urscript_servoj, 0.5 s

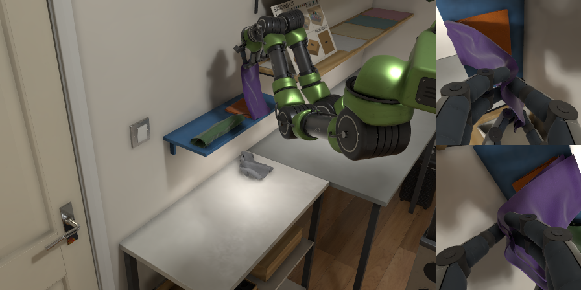R joints 4 50 101 -12 -87 -163, 750 -294 547, 43 -2 -90, -82 41 -40, 0, tips 0 -10 146, 12 4 148, -12 7 148. L joints -35 61 73 -15 -71 -154, 736 -206 552, 35 -29 -89, 91 -11 40, 0, tips 0 7 147, 12 -7 148, -12 -6 148. Torso joints 715. Camera -189 1071 1093, 55 -67 -50, -76 -64 1
servoj([0.0732, 0.8696, 1.7589, -0.2180, -1.5175, -2.8475]) # right
rq_move(255) # right
set_thumb([0.000, -0.010, 0.146]) # right
set_index([0.012, 0.004, 0.148]) # right
set_middle([-0.012, 0.007, 0.148]) # right
servoj([-0.6054, 1.0728, 1.2791, -0.2601, -1.2422, -2.6841]) # left
rq_move(255) # left
set_thumb([0.000, 0.007, 0.147]) # left
set_index([0.012, -0.007, 0.148]) # left
set_middle([-0.012, -0.006, 0.148]) # left
set_torso([0.715])

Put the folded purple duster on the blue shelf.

servoj([0.0703, 0.8887, 1.7048, -0.2157, -1.4842, -2.8404]) # right
set_thumb([0.000, 0.005, 0.140]) # right
set_index([0.012, -0.009, 0.142]) # right
set_middle([-0.012, -0.005, 0.143]) # right
servoj([-0.5945, 1.0930, 1.2311, -0.2591, -1.2156, -2.6802]) # left
set_thumb([0.000, -0.007, 0.140]) # left
set_index([0.012, 0.005, 0.143]) # left
set_middle([-0.012, 0.005, 0.143]) # left
